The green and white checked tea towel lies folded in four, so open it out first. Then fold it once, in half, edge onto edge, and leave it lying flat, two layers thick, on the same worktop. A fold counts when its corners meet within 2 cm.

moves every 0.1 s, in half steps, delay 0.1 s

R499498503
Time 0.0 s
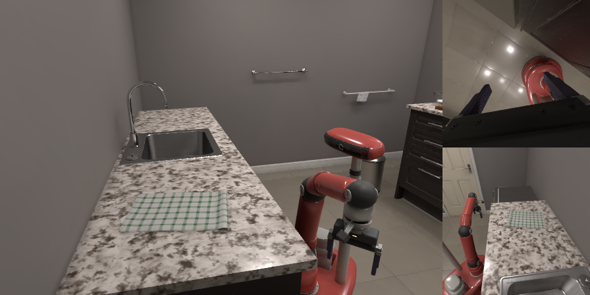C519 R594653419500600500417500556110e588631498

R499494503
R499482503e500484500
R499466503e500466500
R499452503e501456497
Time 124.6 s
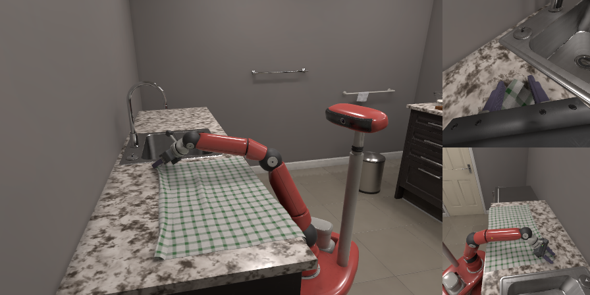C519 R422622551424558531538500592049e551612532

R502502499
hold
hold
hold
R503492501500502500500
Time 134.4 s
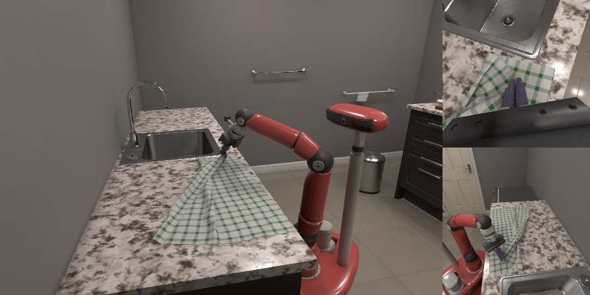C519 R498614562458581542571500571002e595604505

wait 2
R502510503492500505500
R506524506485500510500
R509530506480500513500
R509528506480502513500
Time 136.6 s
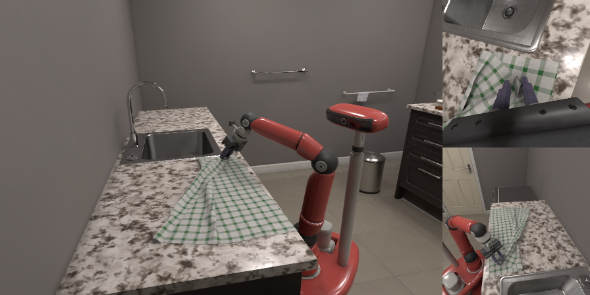C519 R500621563451582530570517569031e598604505

R489436464511460476503
R473440436509452477500
R463454412506450484503
R460468404503448491500
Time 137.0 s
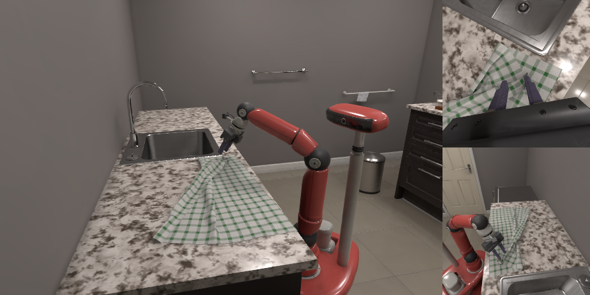C519 R496609553456587522549503587037e590603512

R462480401501448497500
R465490401499448503500
R467494400500446504505
R467496400499446506500
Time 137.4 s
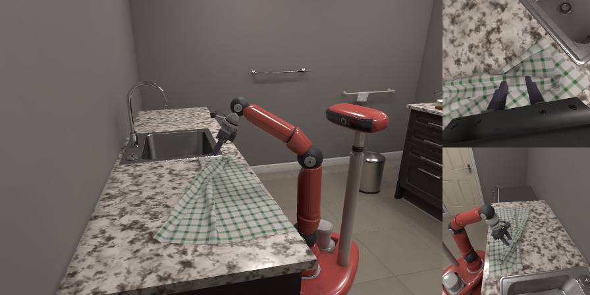C519 R489605533452587505513501599042e587603514

R467496400499446506500
R467496400499446506500
R464498397499446506504
R464502397497448507500
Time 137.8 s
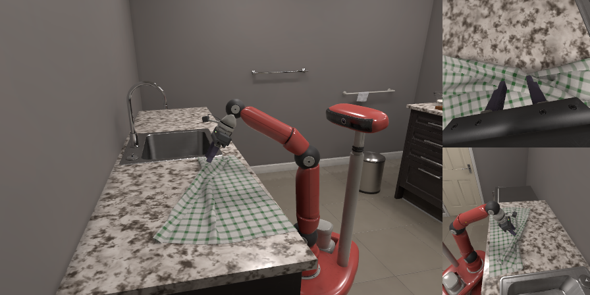C519 R483604514450586488478501598042e584603515

R467504393495450508500
R468508392492454510500
R469512389489456512500
R468514387489456512500
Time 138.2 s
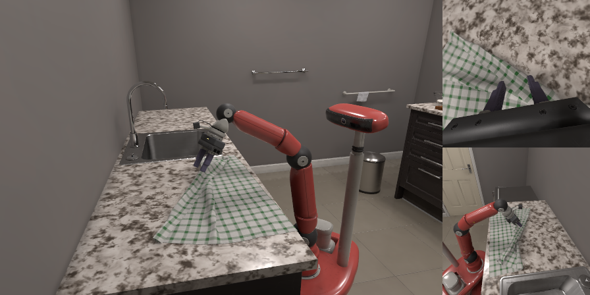C519 R475606489454582466442501581046e575604516

R468514387489456512500e454508510
R469516389487456513500
R472520404488458510500
R476528415493462504500
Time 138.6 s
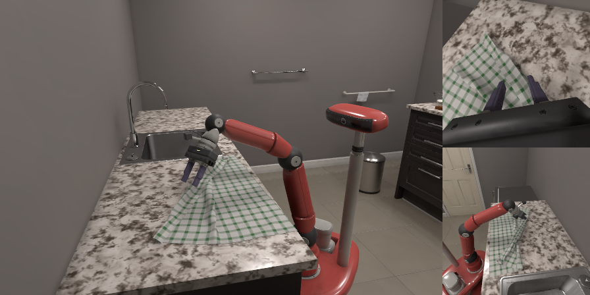C519 R469609465462575446419501558046e564606518

R479538435497468499500
R483546451501472497500
R488540470501478497500
R494520487
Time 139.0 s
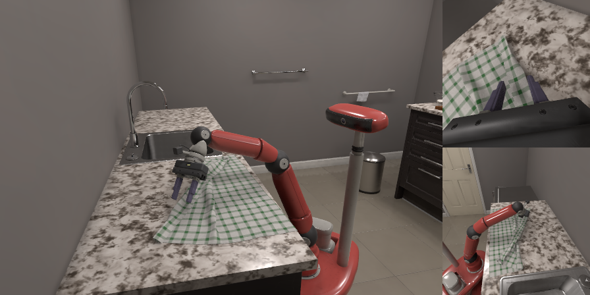C519 R464618452476574437408502538046e552610518

hold
R503496501500500500500
hold
R501500502
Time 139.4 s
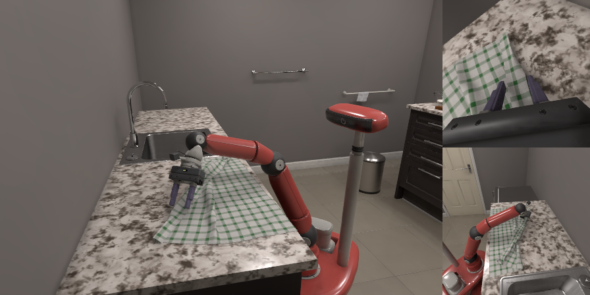C519 R464619451478574437407502536046e551611518

R506500501
R509500499
R511502498
R511502498
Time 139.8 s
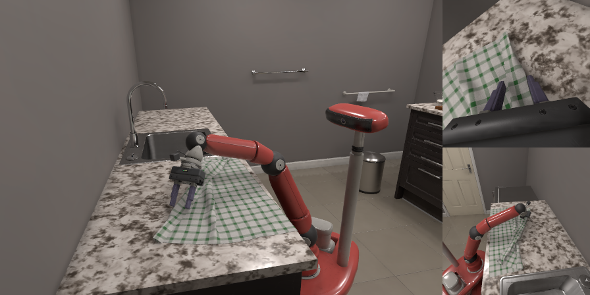C519 R464620451478574437407503536046e552610518

R509504499
R504508500
R503510501
R503510501
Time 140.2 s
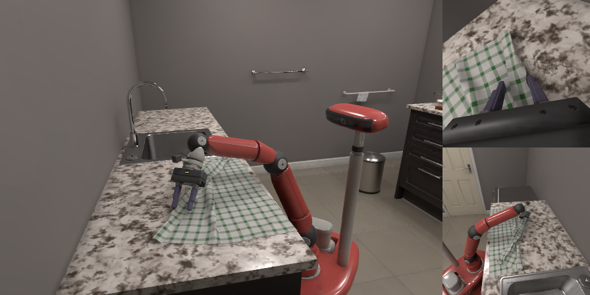C519 R465621450478574437407503536046e554609518

R503510501
R503510501
R503510501
R503498501
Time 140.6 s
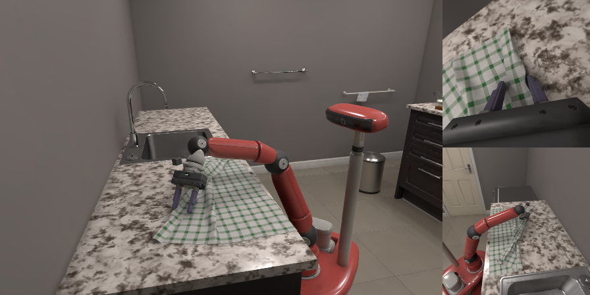C519 R465623450478574436407502536046e555609518

hold
hold
R501498502
hold
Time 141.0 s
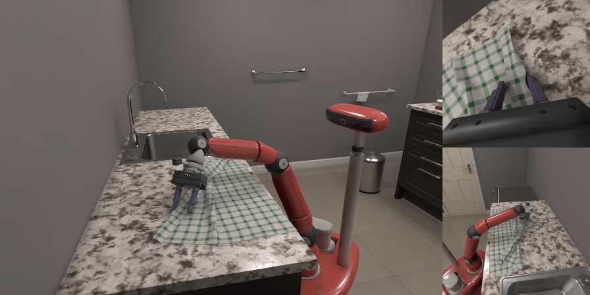C519 R465623450478574437407503536046e555609518

hold
R496498505
R490498506500500500490
R485500507500500500490
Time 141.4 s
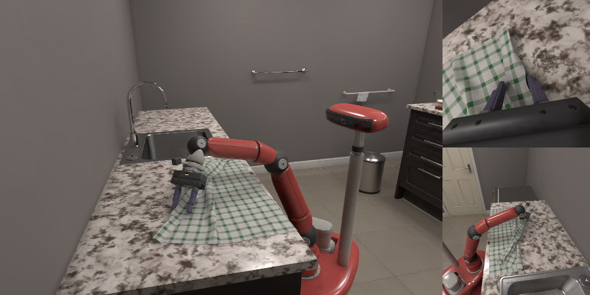C519 R464623451478574437407503536046e553610518

R487500506500500500490
R493500504500500500490
R497500502500500500490
R501500502501500502490
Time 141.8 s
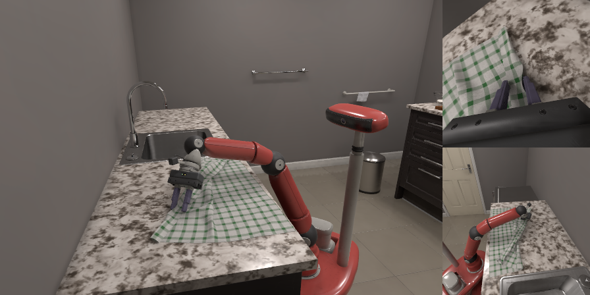C519 R462623451478574437407503535027e551610518

R501500502501500502490
R501500502500500500490
R501500502500500500492
R501500502500500500494
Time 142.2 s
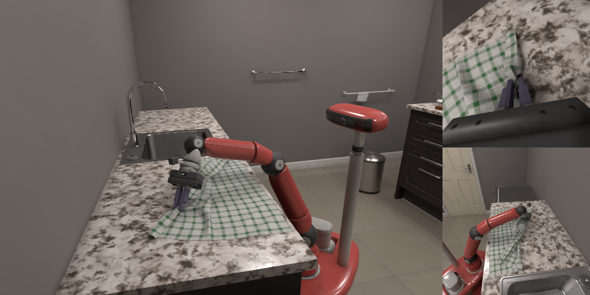C519 R462623451478574437406503535008e551611518

hold
hold
R503496501
R514480500498500501500
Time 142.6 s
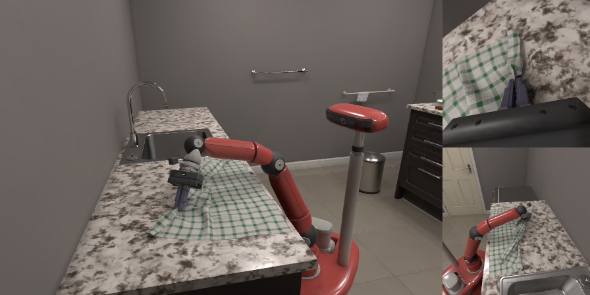C519 R462623451478574437406503535004e551611518

R525462498496498500500
R533450500494496499500
R532454498494496499500
R521472499
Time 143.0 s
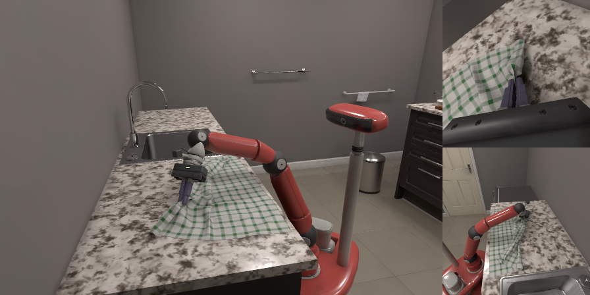C519 R468615451480572434406504533004e553610518

R509488499
hold
hold
hold
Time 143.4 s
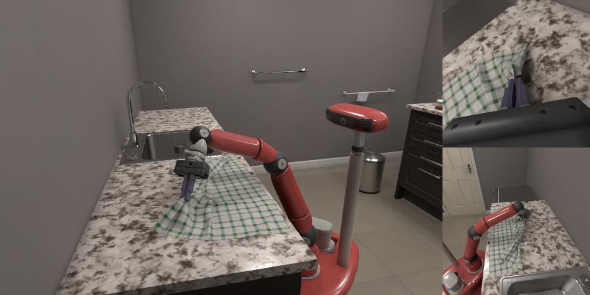C519 R469614451480572433406504533004e554610518

hold
R504496502
R506496501
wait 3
R518502498506502498500
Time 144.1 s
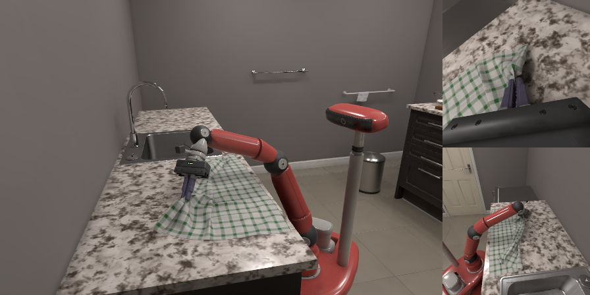C519 R469613451480572433406504533004e554609518

R536508496509504496500
R545514492512506497500
R540520496512506497500
R534526494512504497500
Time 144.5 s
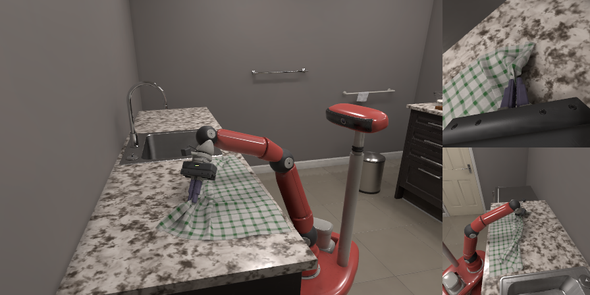C519 R476616450479577440407504537004e562607516

R529528498512504497500
R521518499
R508506502502502499530
hold
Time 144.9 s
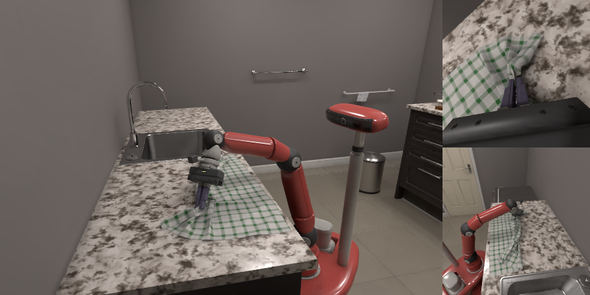C519 R481621449479581445408503539014e566606515

R501498502500500500500
hold
R500494500
R500470500497502502500
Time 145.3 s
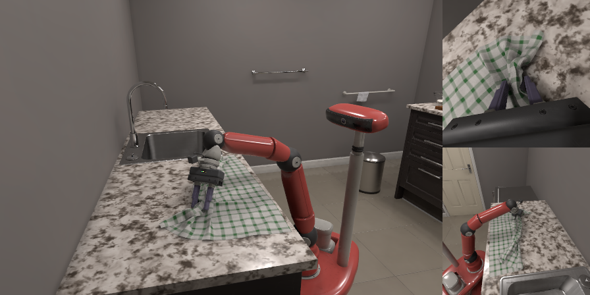C519 R480620449479581445408503539034e566606515

R499448498493504504500
R494444487488506508500
R483456473484506508500
R476468459479506511500
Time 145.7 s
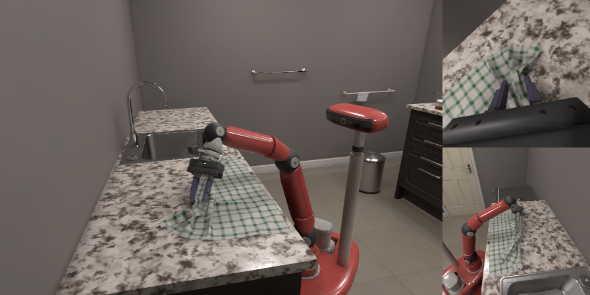C519 R479611447475577441409502542034e565606515

R473476458477508512500
R484484472484506508500
hold
hold
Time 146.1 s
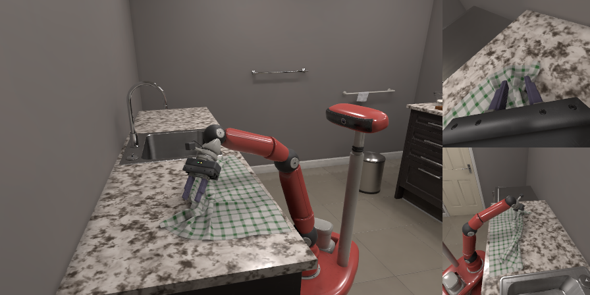C519 R475607440468567433411502545034e564606514

hold
R491502497502514499504
R480506494503528501507
R474506493503532501500
R473506496503534501500
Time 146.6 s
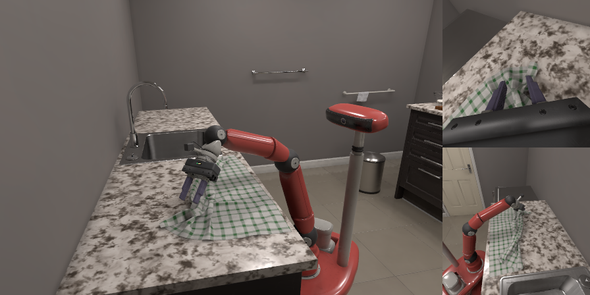C519 R472608439460568438417502556041e565606513

R472508494502534499500
R473510491502534499504
R472510494503534498500
R475510495504534500500
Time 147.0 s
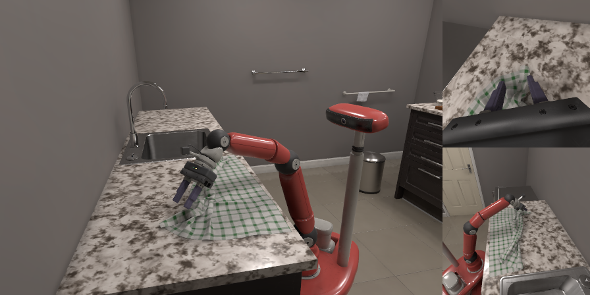C519 R467610437448569449431502573045e563607510

R474514493503534501500
R476514492503530501500
R485510495502520499500
R496504500500508500500
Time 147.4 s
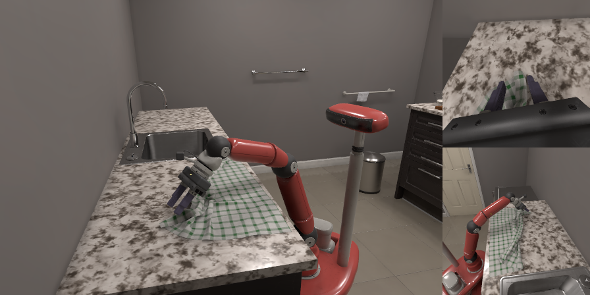C519 R461613435438570465450500587045e559608505

hold
hold
R488506493497496499497
R478514484494494502500
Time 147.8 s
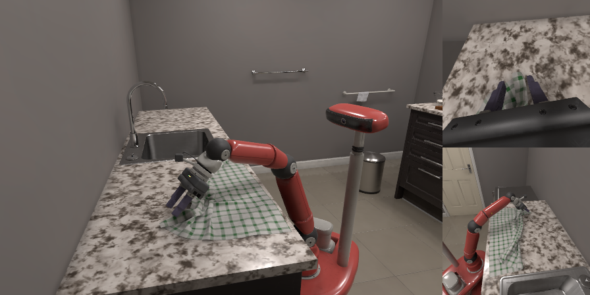C519 R460614435437570467453500588045e559608505

R470518479491492501496
R475514480491492501500
R484508489
R495502496
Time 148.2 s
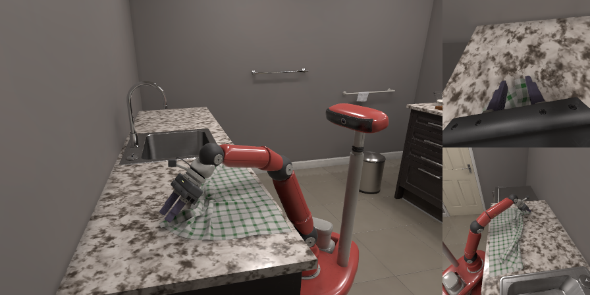C519 R455617431439568460449504586038e555610504

hold
hold
R503500501
R506502498
R508504497
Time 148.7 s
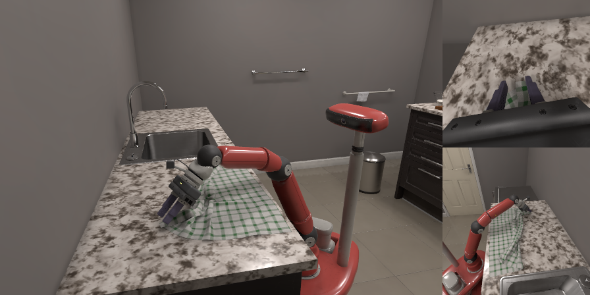C519 R454618430439568459448505586038e554610504

R504508500
R501510502
R501510502
R501510502
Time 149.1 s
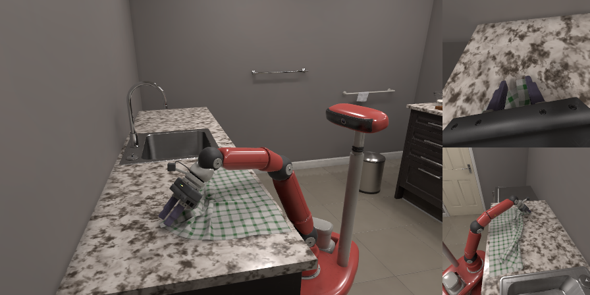C519 R455620430439568459448505586038e556610505

R501510502
R501510502
R501510502
R501510502
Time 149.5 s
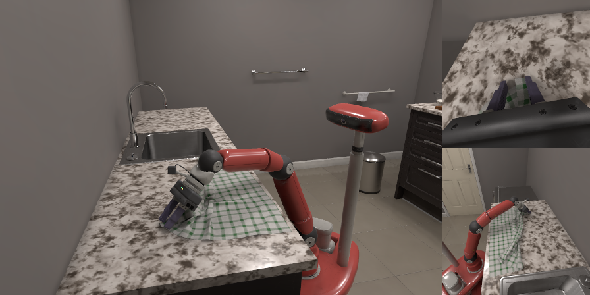C519 R455622430439568460448504586038e556609505

R501510502
R501512502
R501498502
hold
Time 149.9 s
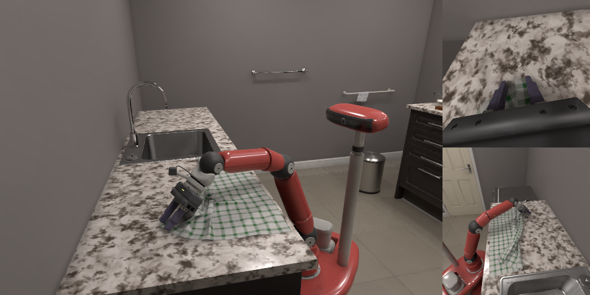C519 R455623430438567459448504586038e557609505

hold
hold
hold
hold
R499500506
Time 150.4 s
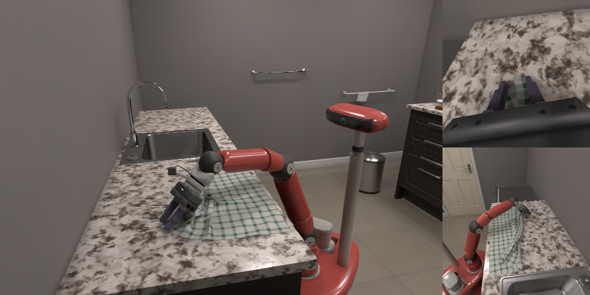C519 R455623430439568460448504586038e557609505

R495500510500500500490
R494500513
R493500512500500500481
R495500510
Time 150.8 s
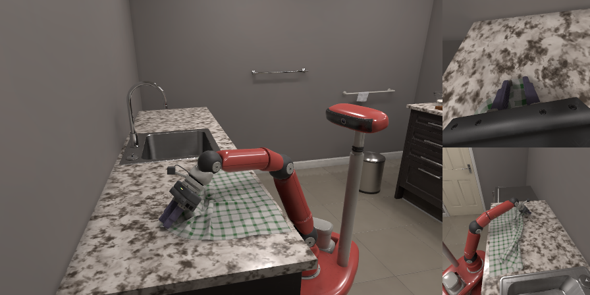C519 R454623432439568460448504586021e557609506

R495500510500500500490
R494498513
R496498512
R497498509
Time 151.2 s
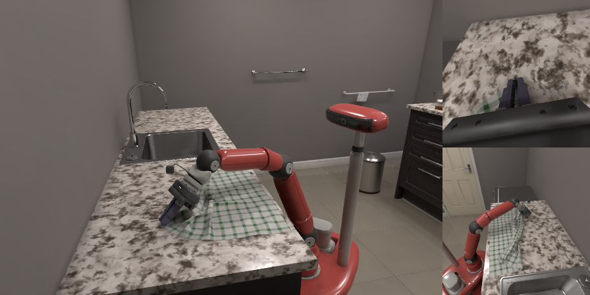C519 R453623434439568460448504586009e556609506

hold
hold
R503498501500500500495
hold
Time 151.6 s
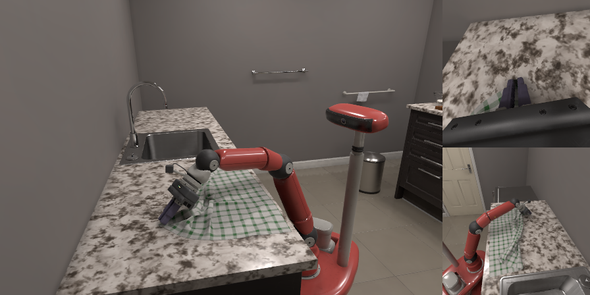C519 R452623435439568460448504586006e556609507

hold
R501498502
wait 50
R501484502
R503472501500500500524
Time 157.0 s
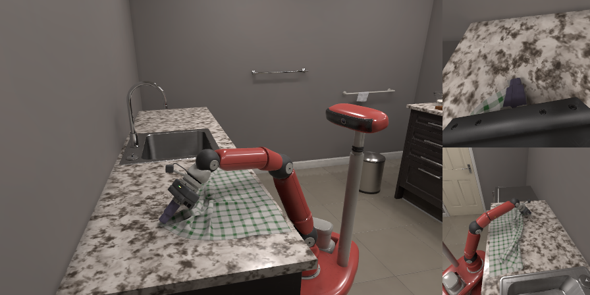C519 R452622435439568460448504586000e556609506

R509470496501500502500
R518474491504500502534
R523476488505500504500
R520480487505500504500
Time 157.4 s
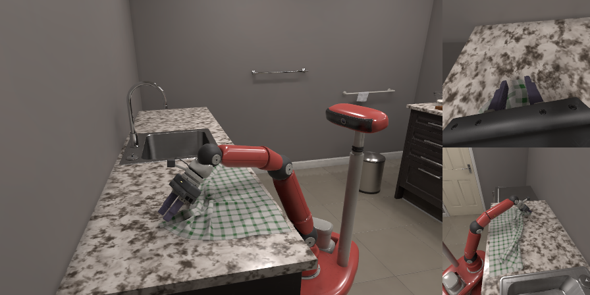C519 R455616433438568461448502586040e556609505

R513488494
hold
hold
hold
R489506502502490499493
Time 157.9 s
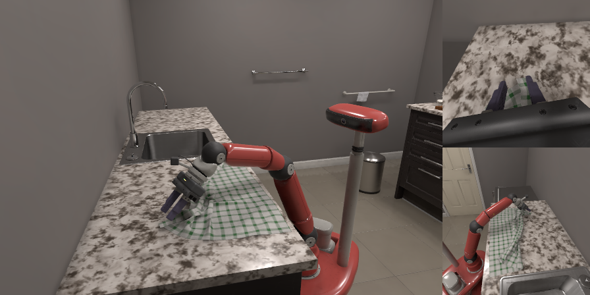C519 R457615432437568462448500586040e557609504

R481514503503482498491
R482526505501482497500
R492526503501488497500
R498516501
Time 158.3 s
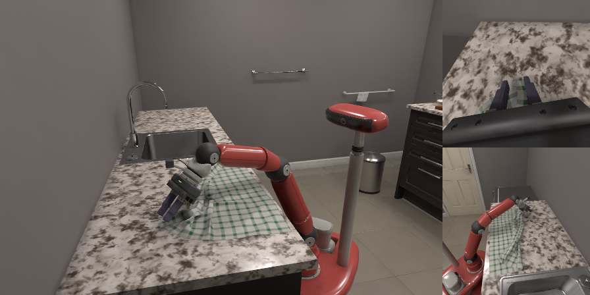C519 R454619432443569457440500580031e553610506

R500504500500498500500
hold
hold
R501500502
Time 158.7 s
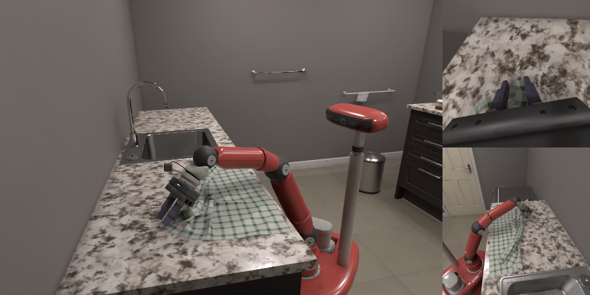C519 R453620432443570456439500579031e553611506

R501504502
R501508502
R503510501
R503510501
